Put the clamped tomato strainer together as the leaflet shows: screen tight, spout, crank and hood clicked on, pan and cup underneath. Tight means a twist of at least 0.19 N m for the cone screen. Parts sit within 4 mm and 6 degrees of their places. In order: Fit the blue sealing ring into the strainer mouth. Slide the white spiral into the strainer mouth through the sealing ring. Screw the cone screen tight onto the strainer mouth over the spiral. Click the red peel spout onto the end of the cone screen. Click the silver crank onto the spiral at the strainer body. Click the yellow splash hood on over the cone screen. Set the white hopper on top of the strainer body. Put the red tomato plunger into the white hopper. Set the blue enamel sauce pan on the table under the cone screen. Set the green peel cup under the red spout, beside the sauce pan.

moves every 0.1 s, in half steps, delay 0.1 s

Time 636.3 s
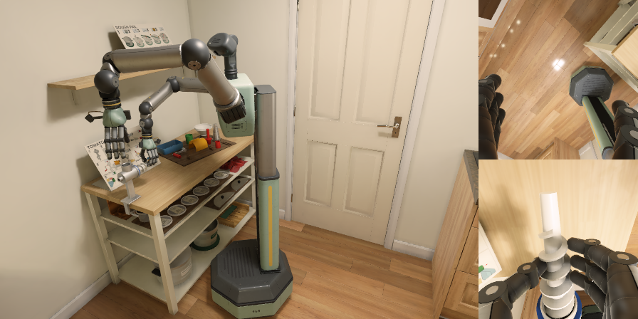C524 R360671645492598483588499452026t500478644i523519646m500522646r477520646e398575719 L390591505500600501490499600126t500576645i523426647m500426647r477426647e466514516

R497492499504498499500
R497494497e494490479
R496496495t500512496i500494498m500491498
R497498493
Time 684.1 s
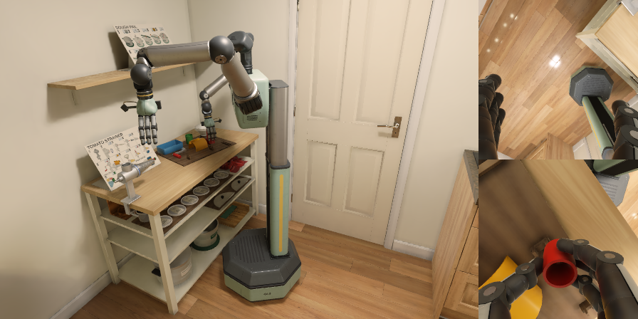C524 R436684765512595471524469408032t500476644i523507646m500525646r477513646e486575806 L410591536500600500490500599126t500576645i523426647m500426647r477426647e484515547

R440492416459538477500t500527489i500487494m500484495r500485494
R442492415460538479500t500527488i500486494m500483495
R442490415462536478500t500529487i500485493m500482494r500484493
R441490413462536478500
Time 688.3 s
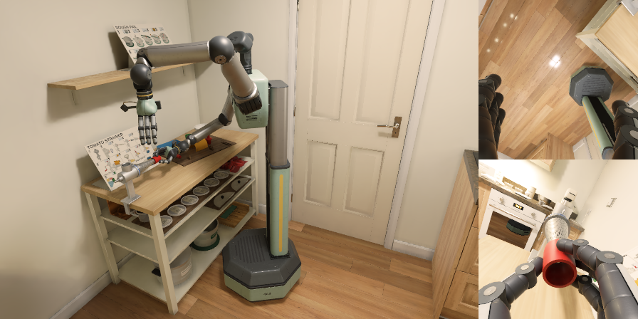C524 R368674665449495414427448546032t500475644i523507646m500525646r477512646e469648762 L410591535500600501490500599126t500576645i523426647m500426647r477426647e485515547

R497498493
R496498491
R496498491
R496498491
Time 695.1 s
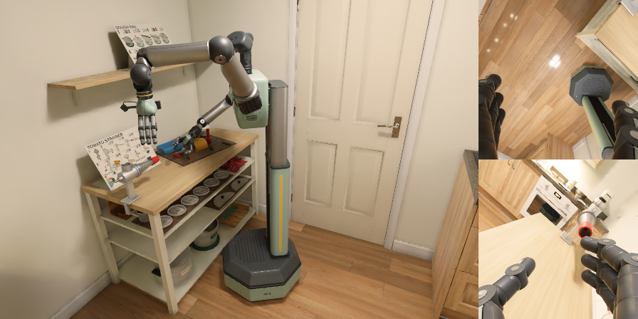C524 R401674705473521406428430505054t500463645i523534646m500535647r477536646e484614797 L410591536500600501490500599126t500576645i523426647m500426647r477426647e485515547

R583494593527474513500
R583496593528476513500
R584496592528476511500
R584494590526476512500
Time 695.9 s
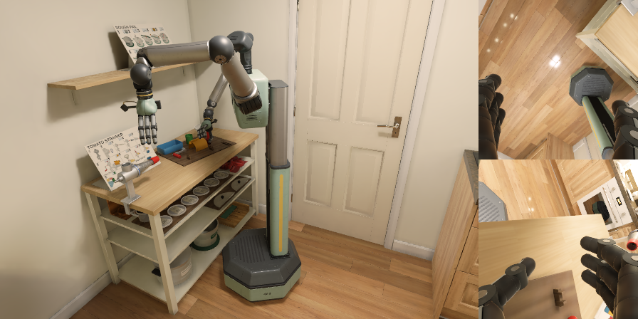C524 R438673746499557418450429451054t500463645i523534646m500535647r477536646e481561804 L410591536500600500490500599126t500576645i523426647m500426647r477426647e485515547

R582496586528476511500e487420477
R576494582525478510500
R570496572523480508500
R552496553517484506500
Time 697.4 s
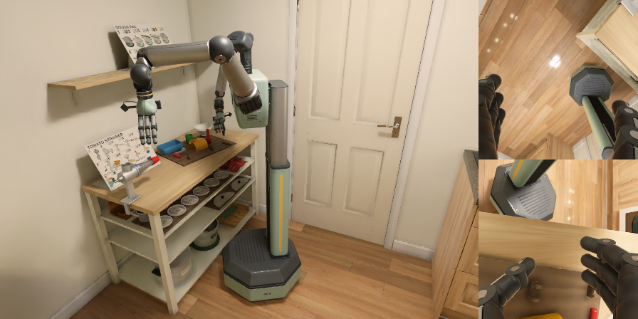C524 R459673768507576435470440426054t500463645i523534646m500535647r477536646e478543797 L410591536500600500490500599126t500576645i523426647m500426647r477426647e485515547

B502502503
B508506513
B516513528
B524521542
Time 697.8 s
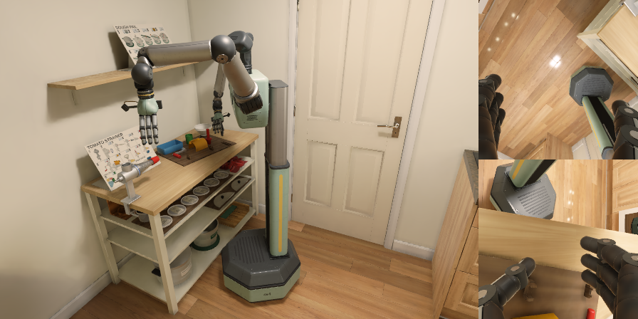C524 R452673764510575435473439425054t500463645i523534646m500535647r477536646e469543792 L413590530500600500486500599126t500576645i523426647m500426647r477426647e486515543

B530527553
B536532562
B539535569
B540536571
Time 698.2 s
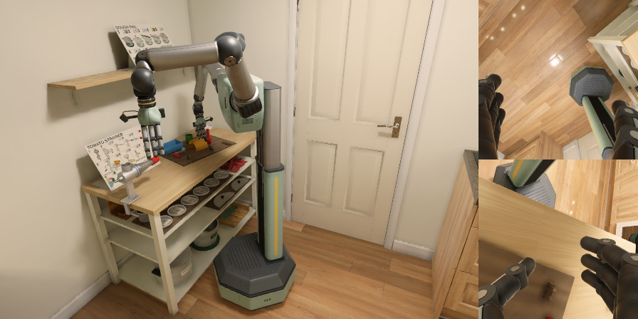C524 R421673732522576438487440421054t500463645i523534646m500535647r477536646e433542765 L425592494501600501467500595126t500576645i523426647m500426647r477426647e496515523

B539536571
B537535568
B533531562
B529526552
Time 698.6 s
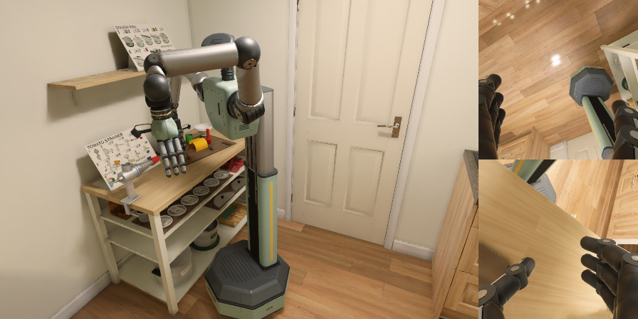C524 R395673693534576444503440420054t500463645i523534646m500535647r477536646e400542727 L448591461500600501449499586126t500576645i523426647m500426647r477426647e512514503

B523520540
B516513527
B507506512
hold
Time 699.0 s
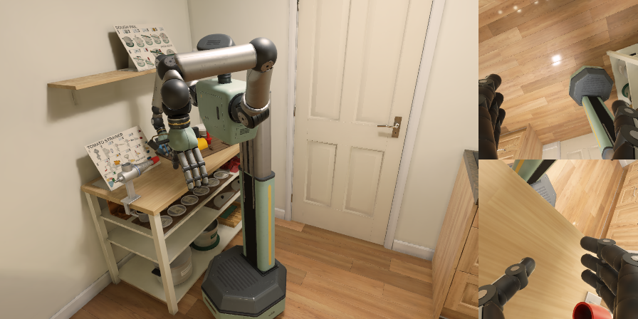C524 R386673673539576448511440421054t500463645i523534646m500535647r477536646e389542709 L460592447500600501441499581126t500576645i523426647m500426647r477426647e520514496

hold
hold
hold
hold
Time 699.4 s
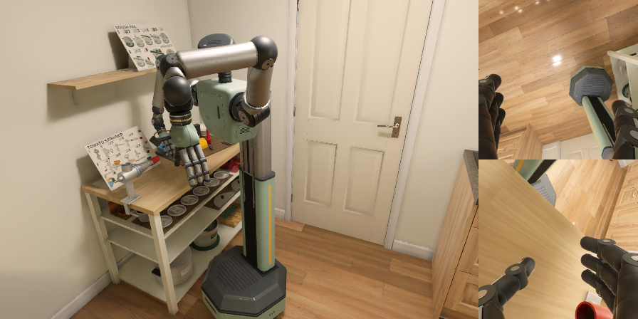C524 R386673675539575447510439421054t500463645i523534646m500535647r477536646e389543710 L460591450500600500442500581126t500576645i523426647m500426647r477426647e519515496

hold
hold
hold
hold
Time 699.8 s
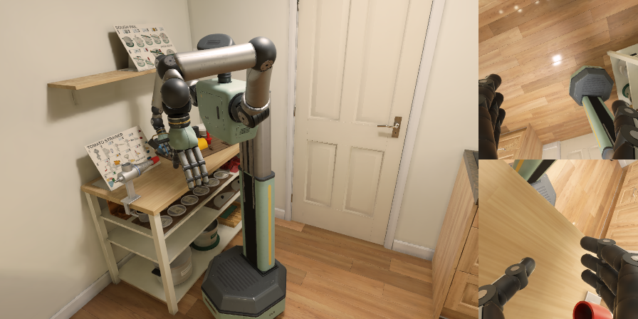C524 R386673675539576447510440421054t500463645i523534646m500535647r477536646e389543709 L460591449500600501442500581126t500576645i523426647m500426647r477426647e519514496

R503502518501498504500t500501500i500499500m500499500
R501504536505494507500t500504500i500496500m500495500r500496500
R500508562509488512500t500508500i500492500m500492500r500492500
R501512585513484517500t500511500i500490500m500489500r500490500
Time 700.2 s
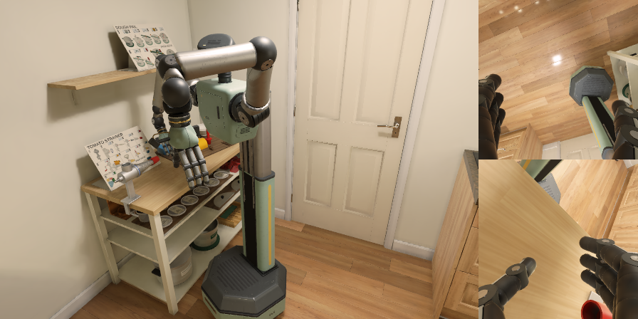C524 R386674683537579452517443420047t500466645i523531646m500531647r477532646e388541709 L460591449500600501442500581126t500576645i523426647m500426647r477426647e519515496

R500514601515482518500t500505500i500495500m500495500r500494500
R501514609516482520500t500505500i500495500m500495500r500496500
R502516611516482520500t500501500i500500501m500499500r500501500
R500516611517480521500t500508498i500496499m500495499r500497500
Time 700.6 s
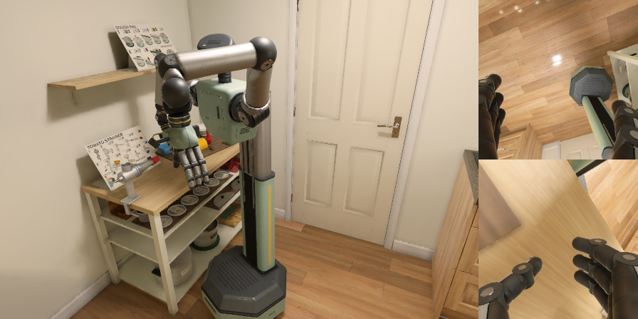C524 R385678706531589466536456418034t500473645i523525647m500524647r477526646e388541708 L460591449500600501442500581126t500576645i523426647m500426647r477426647e519515496

R501516613517480521500t500501500i500499500m500499500r500499500
R502516613517480521500t500502500i500498500m500499500r500499500e496516506
R502518611517480521500t500511497i500493499m500494499r500494499e497522510
R501516609517482521500t500500501i500499500m500501500r500500501e502526516
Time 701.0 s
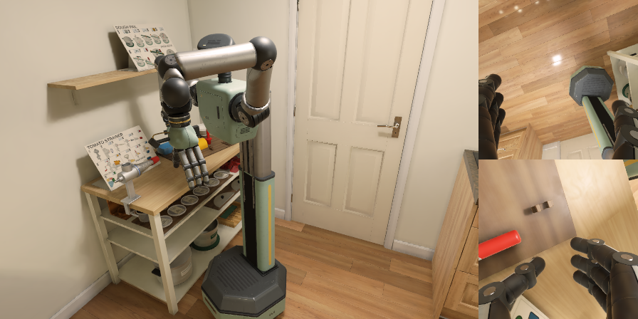C524 R385683731520596481554473420027t500477644i523522646m500522646r477524646e387545709 L460591449500600501442500581126t500576645i523426647m500426647r477426647e519515496

R502516611517482521500t500498501i500501500m500501500r500499501
R502516611516480520500
R502516600515482518500
R502514585513486517500
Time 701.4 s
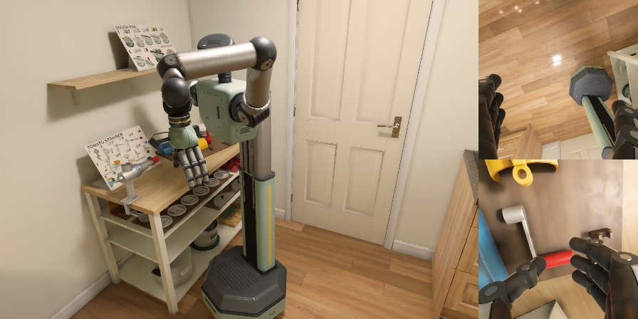C524 R384687756507600494567491427029t500476645i523522646m500522646r477523647e389552715 L460591449500600501442500581126t500576645i523426647m500426647r477426647e519515496

R502508561509490514500
R502504540508492510500
R503500520
hold
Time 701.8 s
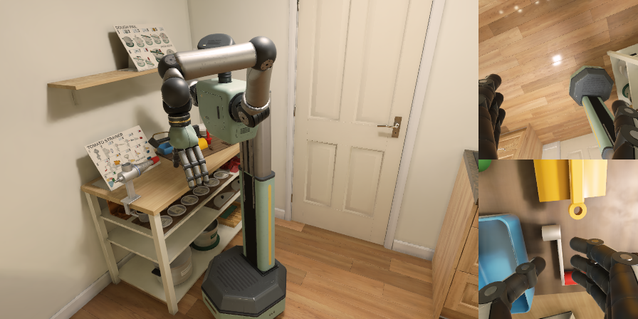C524 R384689766500600500572500431029t500476645i523522646m500522646r477523647e391557717 L460591449500600501442500581126t500576645i523426647m500426647r477426647e519515496

hold
hold
R499514492
R496532484500498500500
R498552484
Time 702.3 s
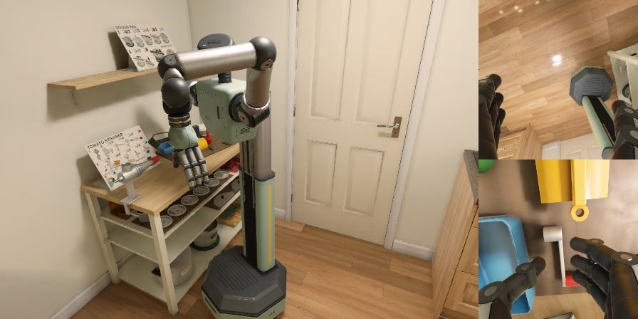C524 R383691765500600500572500431029t500476645i523522646m500522646r477523647e391559718 L460591449500600501442500581126t500576645i523426647m500426647r477426647e519515496

R500564489
R500556496
R502538499
R502518499
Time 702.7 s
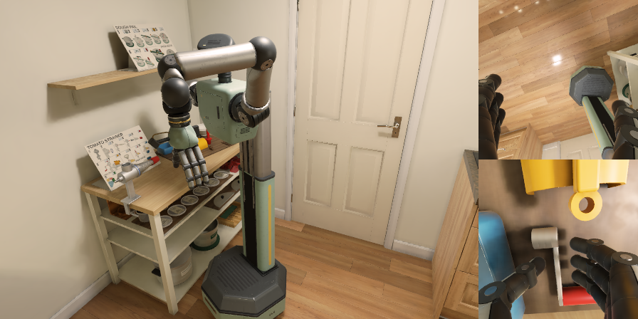C524 R383703763500600500573500431029t500476645i523522646m500522646r477523647e392568721 L459591449500600501442500581126t500576645i523426647m500426647r477426647e519515496

hold
hold
hold
Rt500502500i500499500m500499500r500497500
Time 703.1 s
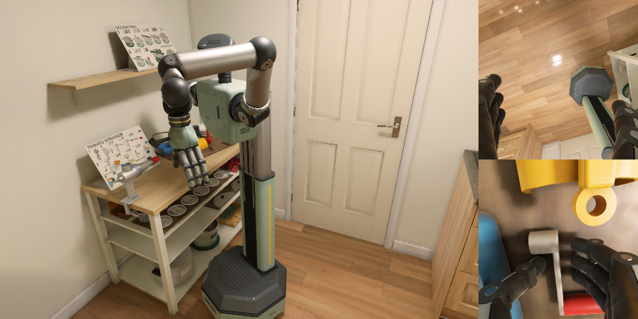C524 R383705763500600500572500431029t500476645i523522646m500522646r477523647e392568721 L460591449500600501442500581126t500576645i523426647m500426647r477426647e519515496

Rt500505500i500496500m500496500r500494500
hold
Rt500505500i500496500m500496500r500494499
Rt500505500i500496500m500496500r500494499
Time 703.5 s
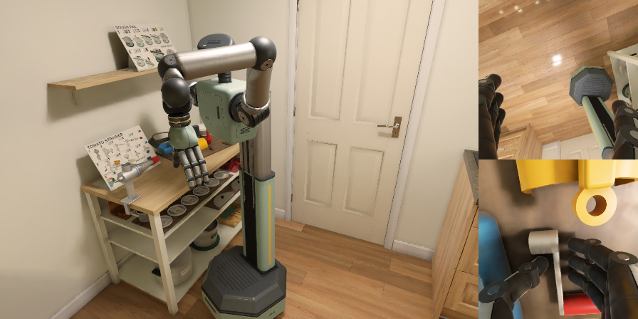C524 R383705763500600500572500431021t500480645i523519646m500519646r477517647e392568721 L460591449500600501442500581126t500576645i523426647m500426647r477426647e519515496

Rt500505500i500496500m500496500r500494500
Rt500505500i500496500m500496500
Rt500505500i500496500m500496500r500495500
Rt500505500i500496500m500496500r500495500
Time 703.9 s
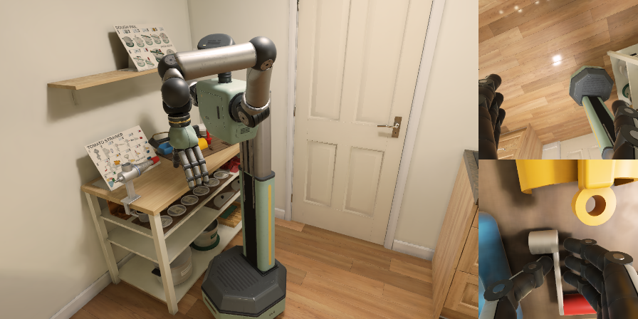C524 R383705763500600500572500431011t500485645i523514646m500514646r477511647e392568721 L460591449500600501442500581126t500576645i523426647m500426647r477426647e519515496

Rt500505500i500496500m500496500r500495500
Rt500501500i500496500m500495500r500495500
Ri500495500m500495500r500500499
Rt500499499i500495500m500495500r500500499
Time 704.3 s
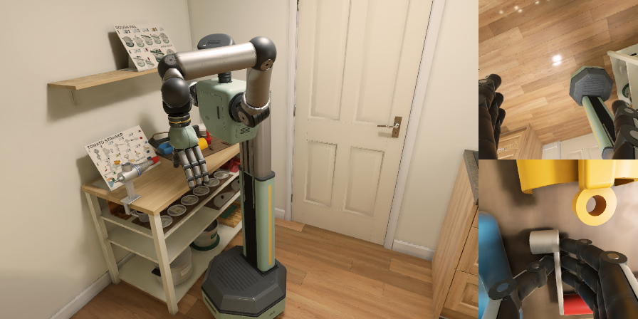C524 R383705763500600500573500431005t500487646i523510647m500509647r477509647e392568721 L460591449500600501442500581126t500576645i523426647m500426647r477426647e519515496

Rt500502499i500500499m500500499r500498499
Rt500517493i500494497m500494497r500490497
Rt500531482i500487493m500486493r500482492
Rt500538473i500480490m500480490r500477488
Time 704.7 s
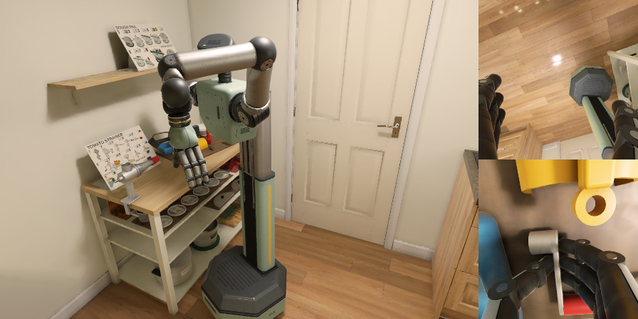C524 R383705763500600500572500431001t500489645i523509646m500508646r477508647e392568721 L460591449500600501442500581126t500576645i523426647m500426647r477426647e519515496

Rt500536474
Rt500535475
Rm500480490
hold
R502496499
R502480499
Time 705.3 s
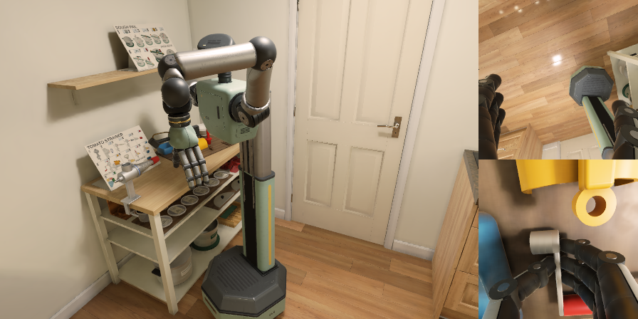C524 R383705763500600500573500431000t500490644i523509646m500508646r477508647e392568721 L460591449500600501442500581126t500576645i523426647m500426647r477426647e519515496

R502460499
R503432501
R502406499
R502390499
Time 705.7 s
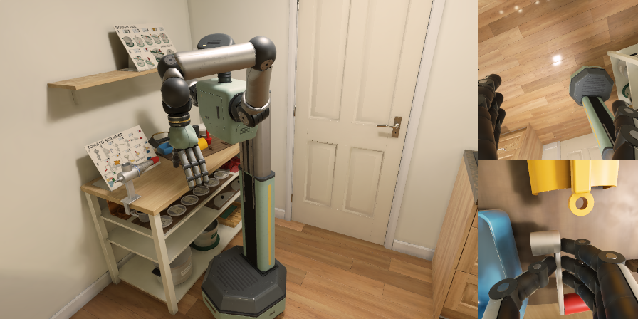C524 R383691763500600500573500431000t500490644i523509646m500508646r477508647e390557717 L459591449500600500442500581126t500576645i523426647m500426647r477426647e519515496

R504384499
R505382496
R510382492
R520386484t500534477i500479489r500476487
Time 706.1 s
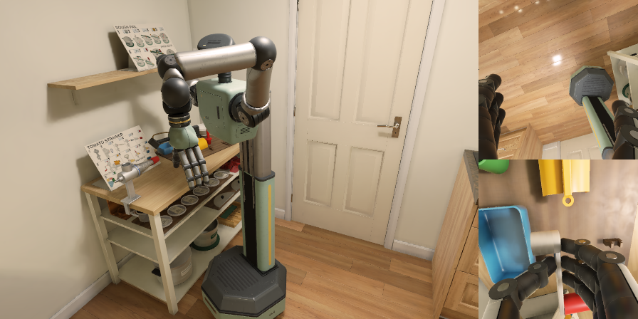C524 R384666762500600500573500431000t500490644i523509646m500508646r477508647e391538708 L460591449500600501442500581126t500576645i523426647m500426647r477426647e519515496

R530392471e508424443
R538406464e508432443
R541422463e510442449
R533446470e509460462
